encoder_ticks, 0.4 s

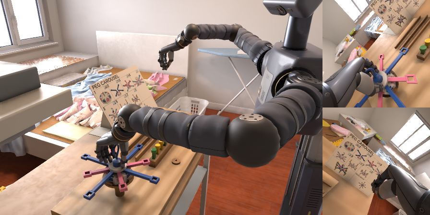R joints 119 67 -106 118 66 -72 64, 546 -306 1147, 14 -2 -99, 98 -16 14, 0, tips 14 39 123, 21 48 125, 4 50 125, -12 51 122, -28 53 109. L joints 98 62 -106 94 94 -43 -2, 591 293 1000, 0 0 -100, -83 55 0, 34, tips 15 -22 125, 21 -72 126, 4 -71 125, -13 -72 122, -28 -74 109. Torso joints 729. Base. Camera 328 914 1486, 17 -89 -41, -98 -19 0
3404,2813,841,3386,2793,1228,2775,0,14,39,123,21,48,125,4,50,125,-12,51,122,-28,53,109,3159,2751,840,3123,3119,1553,2021,34,15,-22,125,21,-72,126,4,-71,125,-13,-72,122,-28,-74,109,729,0,0,2048

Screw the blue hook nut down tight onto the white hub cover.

3410,2811,844,3382,2801,1223,2769,0,15,43,122,21,51,125,4,50,125,-12,52,122,-28,53,109,3115,2735,912,3230,2743,1385,2655,34,16,-22,125,21,-72,125,4,-71,125,-13,-72,122,-28,-74,109,724,0,0,2048
